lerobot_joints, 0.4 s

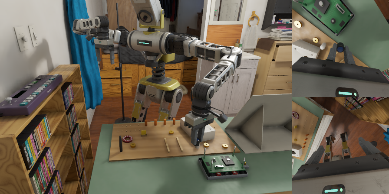R joints 110 41 -85 123 -67 96 -96, 320 -118 327, 0 0 -100, 0 -100 0, 110. L joints 73 79 -87 82 -91 75 75, 404 512 110, 0 0 -100, 95 -31 0, 23. Torso joints 420. Base. Camera 1013 748 569, -71 -58 -40, -63 78 0
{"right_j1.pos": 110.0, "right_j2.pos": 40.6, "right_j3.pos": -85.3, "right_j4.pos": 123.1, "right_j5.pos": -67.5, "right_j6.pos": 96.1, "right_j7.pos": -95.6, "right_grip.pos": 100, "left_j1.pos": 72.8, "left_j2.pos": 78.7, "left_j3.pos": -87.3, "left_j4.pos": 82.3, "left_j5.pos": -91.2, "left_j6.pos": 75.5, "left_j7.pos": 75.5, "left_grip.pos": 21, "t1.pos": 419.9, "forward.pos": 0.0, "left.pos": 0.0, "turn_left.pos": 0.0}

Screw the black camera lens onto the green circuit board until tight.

{"right_j1.pos": 110.0, "right_j2.pos": 40.6, "right_j3.pos": -85.4, "right_j4.pos": 123.1, "right_j5.pos": -67.5, "right_j6.pos": 96.2, "right_j7.pos": -95.7, "right_grip.pos": 100, "left_j1.pos": 71.3, "left_j2.pos": 83.5, "left_j3.pos": -85.1, "left_j4.pos": 69.1, "left_j5.pos": -87.0, "left_j6.pos": 76.5, "left_j7.pos": 95.3, "left_grip.pos": 14, "t1.pos": 419.9, "forward.pos": 0.0, "left.pos": 0.0, "turn_left.pos": 0.0}
